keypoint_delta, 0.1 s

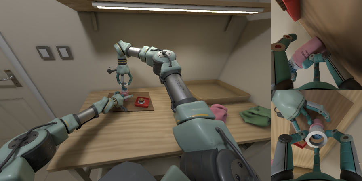R -85 308 587, 0 100 0, 5 0 100, 52, tips 0 -34 146, 29 17 146, -30 17 146. L -89 423 573, 33 43 84, -15 90 -40, 92, tips 0 -28 101, 58 -33 147, -58 -33 147. Base. Head -39 31. Camera 454, 0 52 85, 100 0 0

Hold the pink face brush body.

R500500500501500515499500485t500519493i475486489m525486489 L500500500501496502499504498t500501497i500500500m499499500 B500500500
